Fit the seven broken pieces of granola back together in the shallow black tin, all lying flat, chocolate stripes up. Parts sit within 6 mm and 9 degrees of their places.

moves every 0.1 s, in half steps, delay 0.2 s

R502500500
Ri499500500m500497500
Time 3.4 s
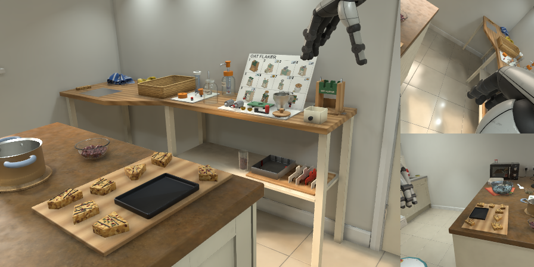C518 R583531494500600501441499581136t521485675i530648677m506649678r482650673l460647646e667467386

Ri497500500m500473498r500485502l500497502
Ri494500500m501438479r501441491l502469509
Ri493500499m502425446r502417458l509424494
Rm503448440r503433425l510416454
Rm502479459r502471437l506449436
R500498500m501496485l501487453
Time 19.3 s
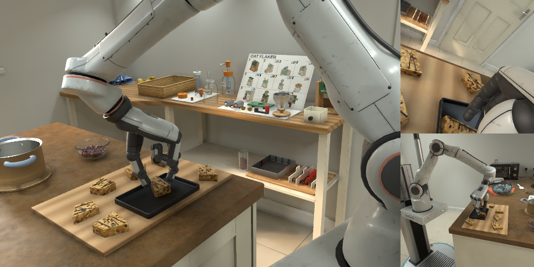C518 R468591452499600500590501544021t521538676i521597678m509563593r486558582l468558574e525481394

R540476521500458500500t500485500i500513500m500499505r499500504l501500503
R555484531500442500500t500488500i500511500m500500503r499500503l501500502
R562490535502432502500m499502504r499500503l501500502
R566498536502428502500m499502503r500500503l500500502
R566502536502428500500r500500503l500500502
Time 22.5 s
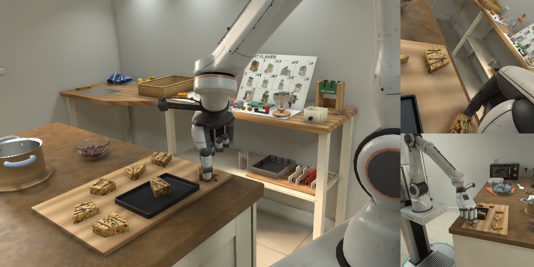C518 R497596469499600500495500600033t522528676i522604678m509562602r486557591l470556582e562466382

Rm500500496r500501496
Rm500500496r500501496l500501497
Rm500500496r500501496l500501497
Rm501500496r500501496l500501497
R500500500m501501496r499501497l500501497
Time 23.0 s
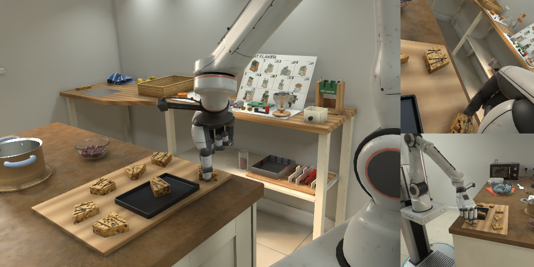C518 R497596469499600500495500600033t521529676i522604678m509562595r486558585l470558576e562466382

hold
Rm500502498r499502498l500501499
hold
hold
R500486500m500500499r500502499
R500472500
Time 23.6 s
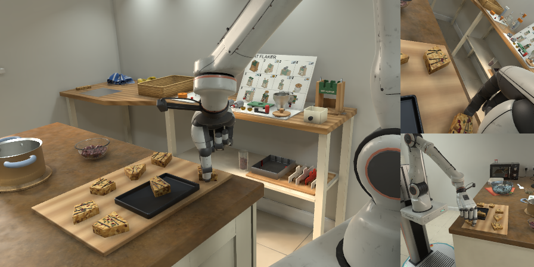C518 R497596469499600500495500600034t521529676i522604678m510564590r485560580l469559573e562466382

R498464498500498500500
R493462495500494500500
R469466488500478500500
R446476478500462500500
R423490471500448500500
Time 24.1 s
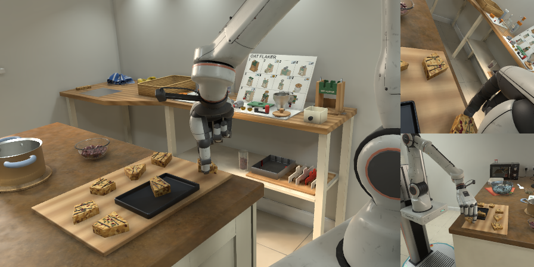C518 R495588469499600500491499600033t521529676i522603678m510564589r486561580l469559572e566465378

R411500466500442502500
R427506471500450502500
R448508480500464502500
R473506489500480504500
hold
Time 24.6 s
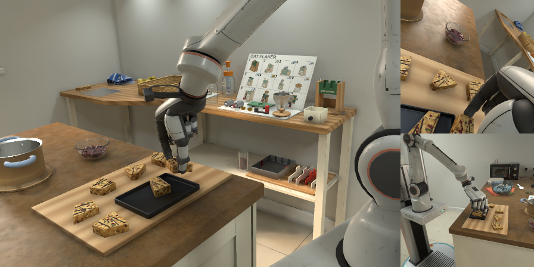C518 R475587461501600501448499585033t521529676i522603678m510564589r486561580l469559572e562466380

hold
hold
hold
hold
hold
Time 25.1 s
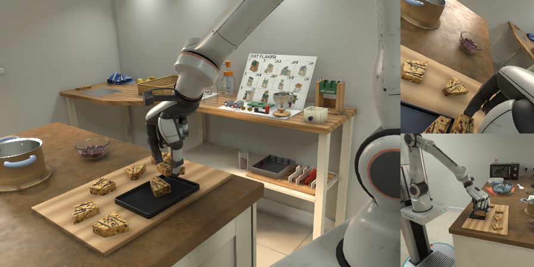C518 R473588460499600501443499582033t521529676i522603678m510564589r486561580l469559572e562466381

R502500498
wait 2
Rt502507499
hold
R502500500
R502504500
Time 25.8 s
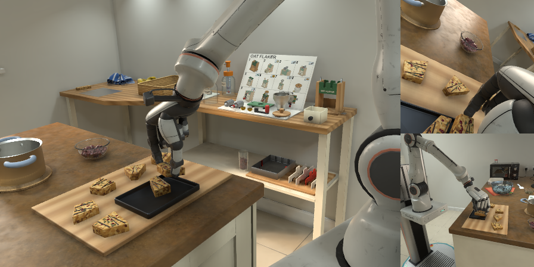C518 R473588460499600501443499582033t522529676i522603678m510564589r486561580l469559572e562466381

R502510500498500500500
R502514500
R500514500
R502514500
R502514500t500504500i500496500
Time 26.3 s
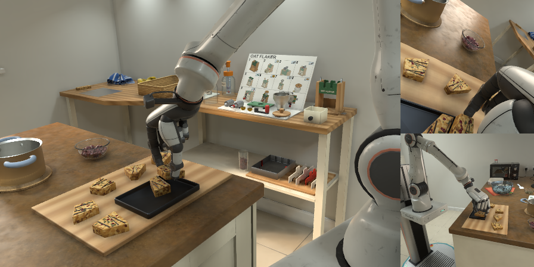C518 R473590460499600500443500582033t523529676i522603678m510564589r486561580l469559572e560466382

R502512500t499500500i500499500
R502506498t500499500i500501500
Rt500498500i500502500
Rt500498500i500503500
hold
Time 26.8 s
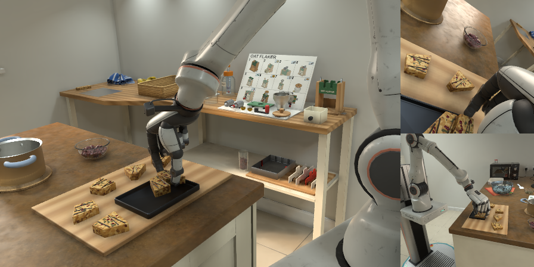C518 R473593460499600500443499582035t522528677i522604678m510564589r486561580l469559572e559466383

Ri500502500
R502492500
R502480500
R500466502i500501500m500499503r500499502l500499502
R498460502500502500500m500499508r500496505l501497504
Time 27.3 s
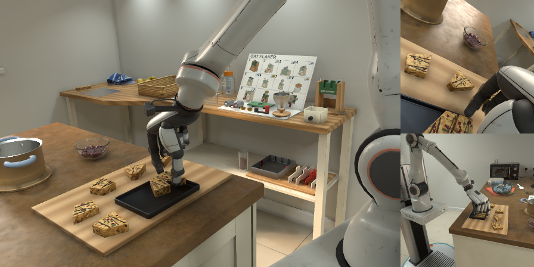C518 R473592460499600500443499582038t522526677i522607678m510564589r486561580l469559572e560466382

R481464512500510500500t499498500i500502500m499499508r501496506l500497508
R457472527500520500500m499500509r501498508l500499505
R433488541500532498500m500500508r500500506l501500503
R411502552500540498500t500499500m500499507r499500503l501500502
R411516552502540500500r499500503l501500502
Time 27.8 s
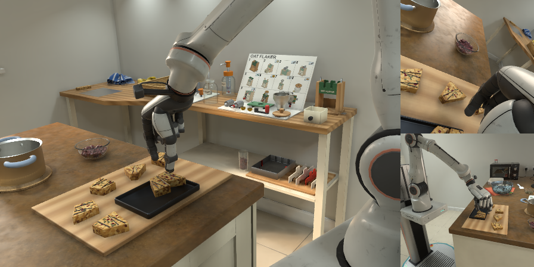C518 R466584464499600500453500588040t521525677i522609678m509562600r487557588l469557580e555467385

R433524542502532500500r500500503l500500502
R461520526502520500500r500500503l500500503
R483510510
Rl501499502
R504496498502500502500
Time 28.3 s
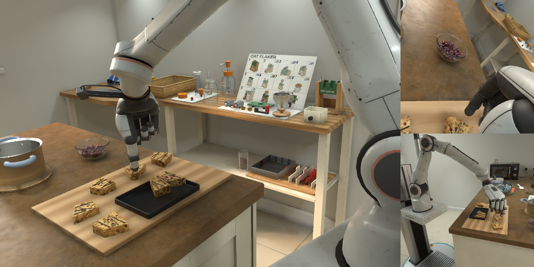C518 R448588474500600499479501598040t522524677i522609678m509561605r486557593l469556583e537475395

R504498500
hold
hold
hold
R504496500
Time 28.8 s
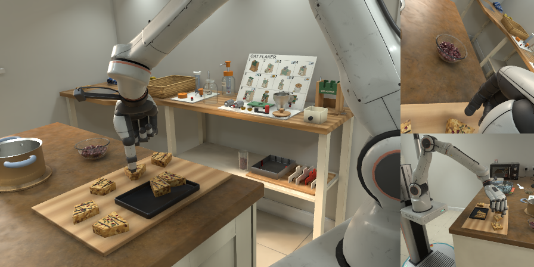C518 R448588474499600500479500598040t522524677i522609678m509561605r486557594l470555585e537474395

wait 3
R502506498
R502516498
R502524498
R502524500t500504500i500497500
R502520500t500506500i500494500
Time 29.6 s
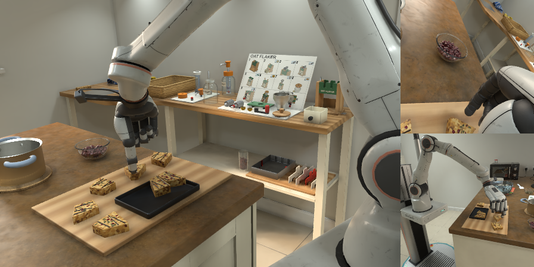C518 R448591474499600500479500598040t522524677i522609678m509561605r486557594l470555585e536475395

R502514500
Rt500505500i500494500
R504500498t500504500i500494500
Rt500499500i500494500
Rt500502499i500496499l500500499
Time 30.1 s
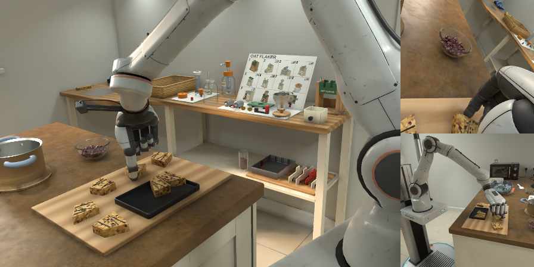C518 R448595475499600500479500598031t522530677i522603678m509561605r486557594l470555585e535476396

Rt500507498i500493498m500500496r500501496l500500497
Rt500510499r500500496l501501496
Rm500500495r500500496l501501496
Ri501493499m500500495r500500496l501501496
Rr500500496l501501497
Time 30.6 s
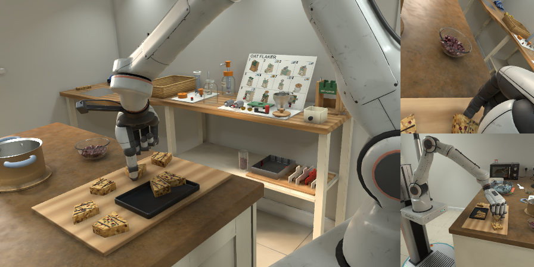C518 R448595474499600500479500598030t521530676i521601678m509561601r486557590l470556581e535476396

Rm500500496r500501496l500501497
R502496500m500500496r500501496l500501497
R502486500
R502472498m500500496r499501496l500501497
R505460495502498500500
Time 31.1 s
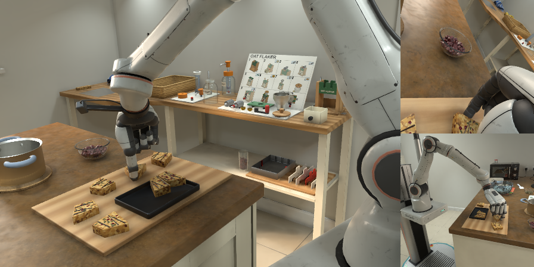C518 R448595474499600500479500598030t521531677i522602678m509562594r486558584l470558576e535476396

R508456487502492500500m500501497r500501497l500501498
R519466460500480500500m500502498r500502498
R528476431498466500500
R539488404500452500500
R545500390500444500500
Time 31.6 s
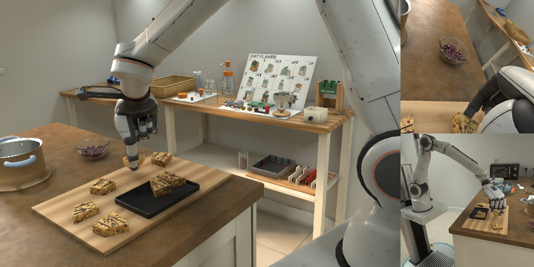C518 R451586469499600501469499595030t521531677i522602678m509563590r486560580l469559573e545470389

R539510404498452500500
R528512431496464500500
R514508465496480500500
R505504489
hold
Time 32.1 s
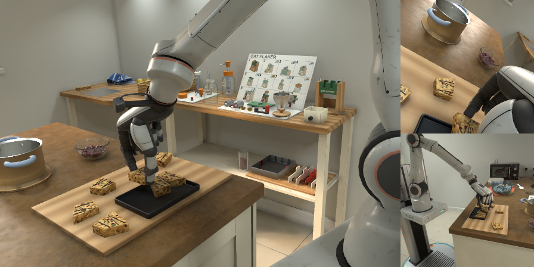C518 R460587446499600502434498575031t521531677i522602678m509564589r486560580l469559573e560466380

hold
hold
hold
hold
R502500498
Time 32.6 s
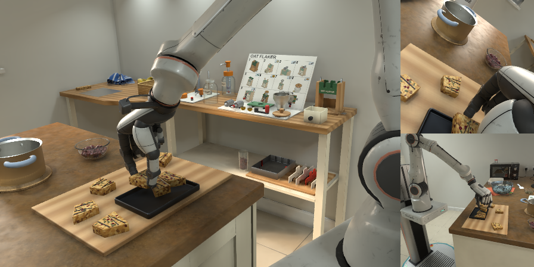C518 R460587445500600500433499574031t521531677i522602678m509564589r486560580l469559573e560466380

hold
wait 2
R500500500
R500504500
R500510500
R502514500500502502500
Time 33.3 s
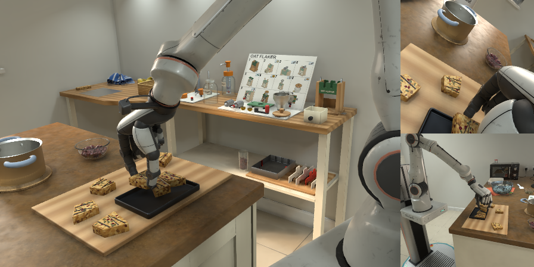C518 R459588445500600500433499574031t521531677i522602678m509564589r486560580l469559573e559466380

R502514500
R502514500t501505499i501494499
R502510500t500502500i500498500
R502506500t500499500i500501500
R502502500t500499500i500501500
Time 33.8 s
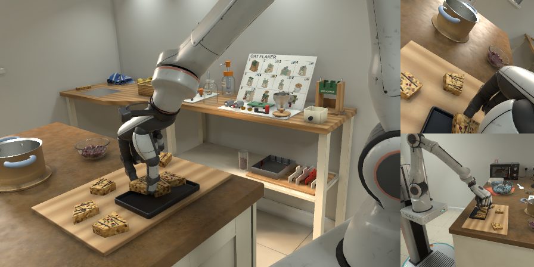C518 R459592445499600500434499575031t522531677i522602678m509564589r486560580l469559573e557467382

Rt500498500i500502500
Rt500498500i500503500
Rt500498500
R502496500m500499507r500500504l501497504
R502484500m500498510r500498505l501496505
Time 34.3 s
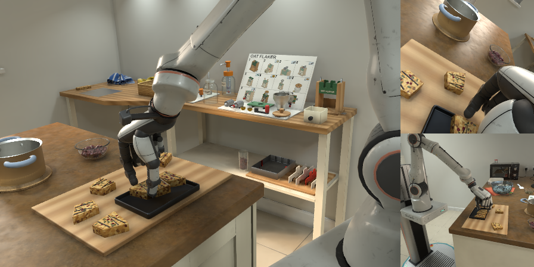C518 R459593445499600500434499575035t521528677i522605678m509564589r486560580l469559573e557467382

R502472500m500498511r500500507l501498507
R502462498m500500508r500499506
R500460498500506500500t500499500i500501500m500500505r500500505l500500503
R493466493500520498500m500501503l500500502
R483474488500534498500m500500502r500500503l500500502
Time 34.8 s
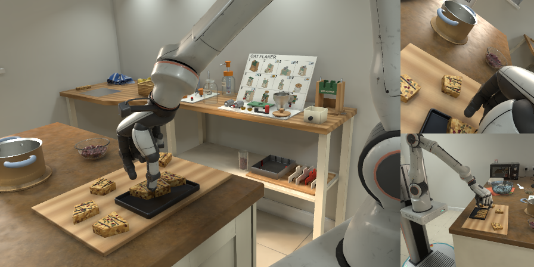C518 R459587445499600500434499575036t521527677i522606678m509562603r486559588l470556580e561466379

R472486483500552500500l501500503
R464492482500566500500r500499502
R458496479500576498500r500499502
R457498475500578498500
R457500473500582498500
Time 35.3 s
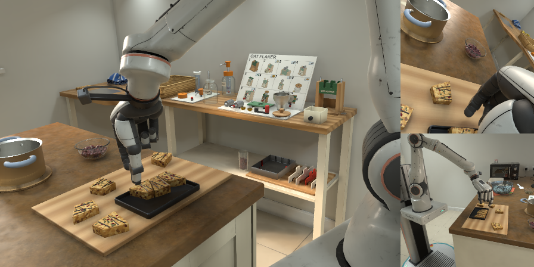C518 R452581441498600500474500596037t521526677i522607678m509562605r486558592l470556584e550468380

R455502473500584498500
R455504475500582498500
R457506475500582500500
R457512475498582500500
R457520473498582500500
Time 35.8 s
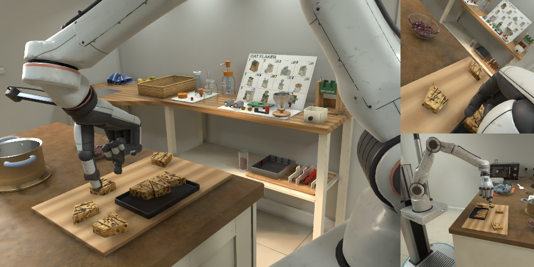C518 R440581434499600501548500588037t521526677i522607678m509562605r486558593l470556584e521481383

R462528477498570500500
R474532483498552500500
R487524490498532500500
R496510496
R502500500498502502500
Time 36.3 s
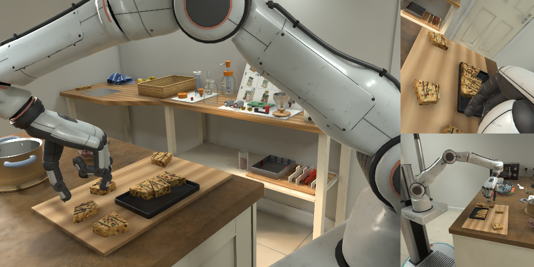C518 R430588428500600501591500542037t521526677i522607678m509562605r486558593l470556584e501501388

hold
hold
R502506498
R502514498
R504522498
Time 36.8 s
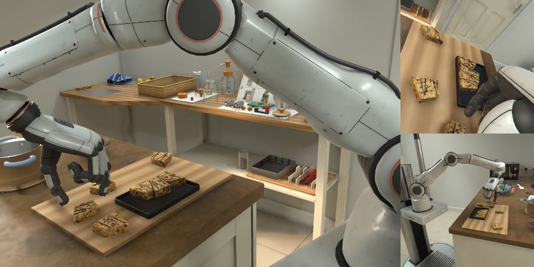C518 R430588428499600501592501540037t521526677i522607678m509562605r486558593l470556584e501501388

R504524500t500502500i500498500
R502522500t500506500i500495500
R502516500i500495500
R502508498t500505500i500494500
Rt500505500i500494500
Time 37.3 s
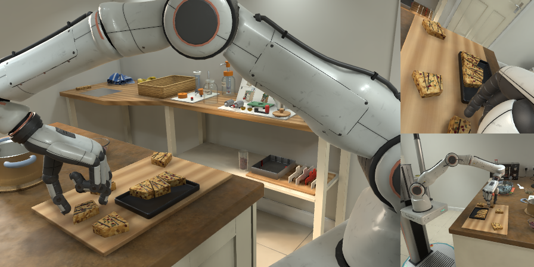C518 R430595428499600500592500540031t522530677i522604678m509562605r486558593l470556584e500503389

Ri500494500
R504498500t500502499i500497499
Rt500505498i500494498m500500497r500500498l500500498
Rt501508498i501493498m500499495r500500496l501500496
Rr500500496
Rm500500495r500500496l501501496
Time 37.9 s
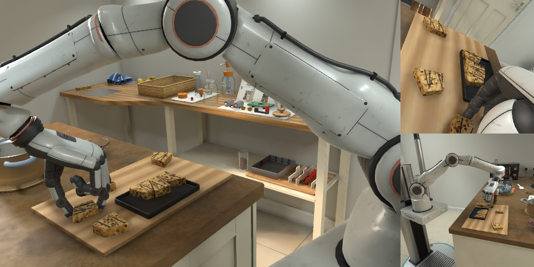C518 R430595428499600500592501540026t521533676i522599678m509562604r486558592l470556583e500503389

Rt500507499m500500495r500500496l501501496
Rm500500496r499500496
Rm500500496r499501496l500501497
Rm500500496r500501496l500501497
Rm500500496r500501496l500501497
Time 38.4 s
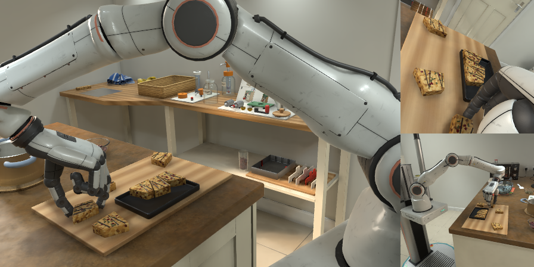C518 R430595428499600500592501540025t521534676i522599678m509561596r486557585l470557577e500503389

Rt501507499m500501497r500501497l500501497
hold
Rm500502498r499502498l500501499
hold
hold
R504484500
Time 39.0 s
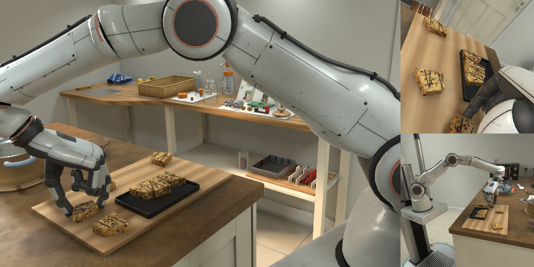C518 R430595428499600500592501540026t522534676i522599678m509563590r486560580l469559572e500503389

R504470500
R504460500500498500500
R506462501500492500500
R514468504500474500500
R523476507500456500500
R531484510500438500500
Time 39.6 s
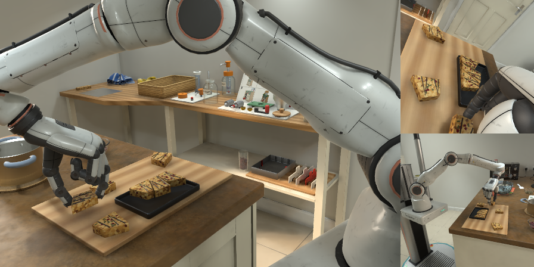C518 R431588428499600500589501545026t522534676i522599678m509563590r486560580l469559572e504497387

R535490512502428500500
R537494514502424500500
R535496514502422500500
R537498514500422500500
R537498512500422500500
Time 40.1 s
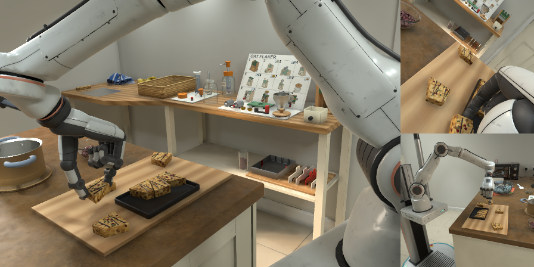C518 R439585432499600500546500589026t522534676i522599678m509563590r486560580l469559572e524479382

R537498512502424502500
R537500512502424502500
R537502514500422502500
R535504514500424502500
R529506511500440502500
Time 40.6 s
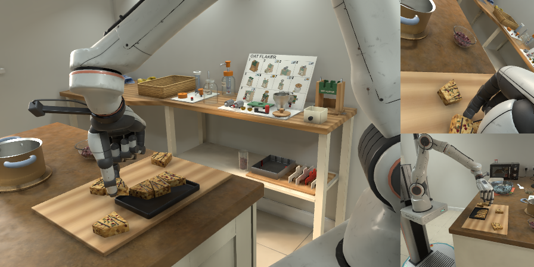C518 R447586436500600500474500597026t522534676i522599678m509563590r486560580l469559572e548468380

R521506509502458502500
R511504505502478502500
R506500503500492502500
hold
hold
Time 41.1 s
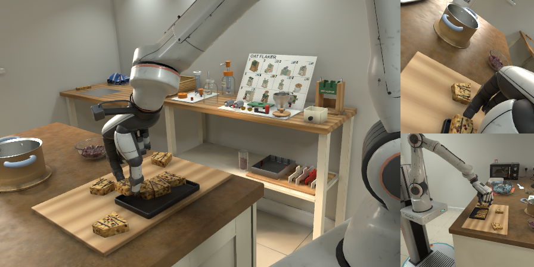C518 R453588438500600501437499578026t522534676i522599678m509563590r486560580l469559572e556466380

R502502500500502500500
R502506500
R502512500500502500500
R502516500
R502518500
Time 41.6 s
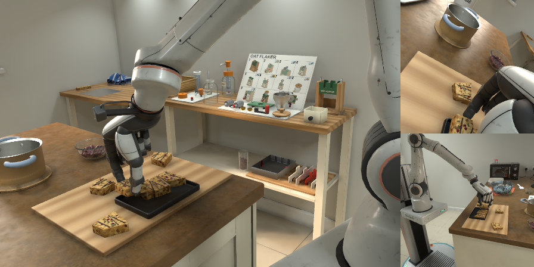C518 R452588438499600501438499578026t522534676i522599678m509563590r486560580l469559572e555467380

R502514500t501505499i500495499r500501499
R502510500t500502500i500498500r500501500
R502508500t500499500i500501500r500499500
Rt500499500r500499500
Rt500498500i500502500
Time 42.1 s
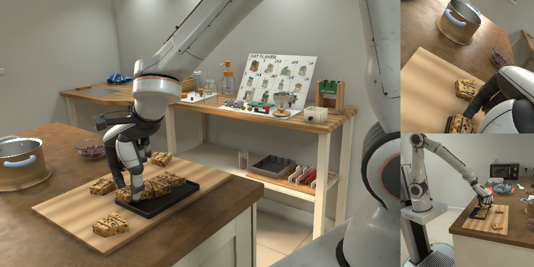C518 R452593438499600500438499578027t522533677i522600678m509563590r486560580l469559572e553467381

hold
hold
R504486498t500498500i500501500m500499506r500498503l500500503
R504472498i500501500m500498510r500498509l500499505
R502462498500502500500i500501500m500498510l502495506
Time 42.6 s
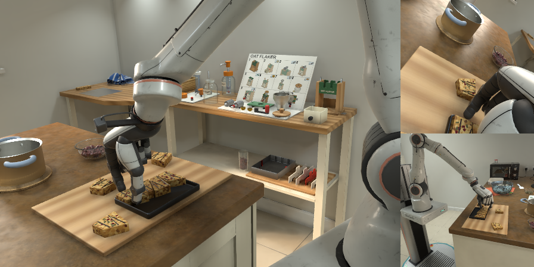C518 R452593438499600501438499578030t522531677i522602678m509563590r486559580l469559573e554467381

R501462494500508500500t500498500i500503500m500500508l501497507
R498466482500528500500t500495500i500506500m500501506r500500503l500500504
R496474469500550500500r500500503l500501504
R493486457500568500500r500500503
R492494449500580500500r500500503
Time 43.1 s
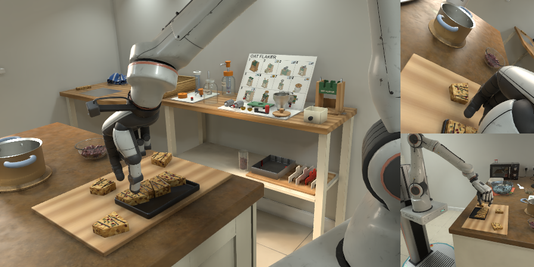C518 R452584435499600500450499587037t521527676i522607678m509562604r486557590l469556582e556466378

R490500445500586498500l501499501
R489504442498588498500
R489510442498590498500r500500501
R490516445498586498500
R492524451496572498500
